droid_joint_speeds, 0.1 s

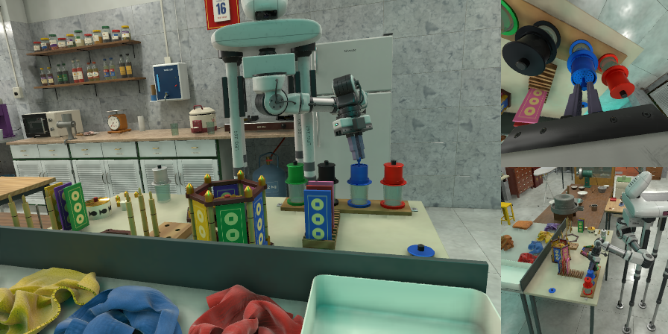R joints -110 81 79 137 101 92 -46, 542 248 175, 28 12 -95, -36 93 1, 11. Torso joints 646. Base. Camera 1581 -62 416, -97 -3 -24, -1 100 -8

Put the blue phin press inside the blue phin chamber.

[-0.04, -0.09, 0.22, 0.02, 0.21, -0.09, 0.02, 0.93, 0.000, 0.000, 0.000, 0.00]
